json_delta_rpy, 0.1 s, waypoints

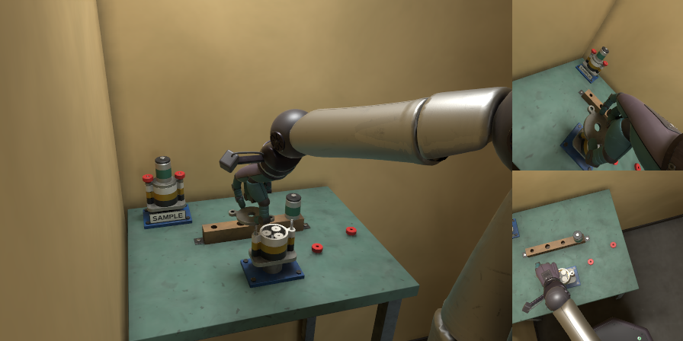R 488 92 152, -1 0 -100, 100 4 -1, 31, tips 16 15 111, 16 79 111, 6 44 65, -10 42 58, -22 41 53. Base. Camera -134 406 585, 80 -42 -43, -45 -89 2

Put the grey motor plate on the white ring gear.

{"arm": {"position": {"x": -6.6, "y": -36.3, "z": -0.2}, "rotation": {"roll": 0.1, "pitch": -0.2, "yaw": 22.3}, "grip": 0.17, "thumb": {"thumb_x": 0.0, "thumb_y": 18.0, "thumb_z": -4.0}, "index": {"index_x": 2.8, "index_y": -16.0, "index_z": -5.0}, "middle": {"middle_x": 0.0, "middle_y": 0.0, "middle_z": -0.5}, "ring": {"ring_x": -0.1, "ring_y": 0.0, "ring_z": -0.7}, "little": {"little_x": 0.4, "little_y": 0.1, "little_z": 0.1}}, "base": {"forward": -0.3, "left": -0.9, "turn_left": 0.0}}
